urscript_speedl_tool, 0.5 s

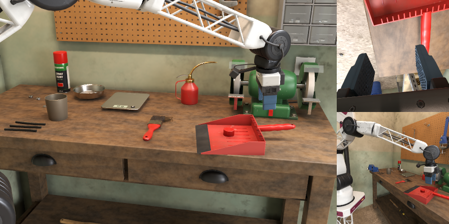R 307 375 1100, 9 99 11, 3 -11 99, 60. Camera 551, 0 35 94, 100 0 0

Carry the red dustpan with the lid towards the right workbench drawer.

speedl(in_tool([0.055, -0.066, -0.027, -0.01, -0.07, -0.01]), a=5)
rq_move(93)
